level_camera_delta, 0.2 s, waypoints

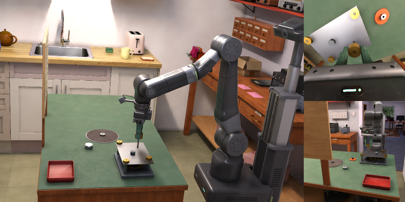R 11 670 1524, 0 100 0, 13 0 99, 32. Base. Camera 798, 3 32 95, 99 -10 0

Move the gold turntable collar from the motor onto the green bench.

R503481507500500500487 B500500500
